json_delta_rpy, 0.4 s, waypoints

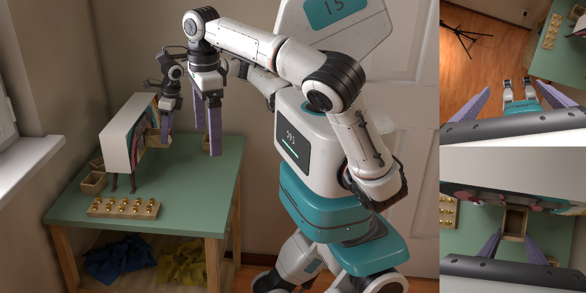R 402 -507 897, 16 -7 -99, -43 -90 0, 57. L 371 28 1162, 0 0 -100, 0 -100 0, 128. Base. Camera 568 879 1630, -22 -84 -49, -96 27 -4

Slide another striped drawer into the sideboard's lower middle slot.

{"right": {"position": {"x": 31.4, "y": -14.5, "z": -0.4}, "rotation": {"roll": -0.1, "pitch": -0.1, "yaw": 0.0}, "grip": 0.37}, "left": {"position": {"x": 0.0, "y": 0.1, "z": 0.0}}}
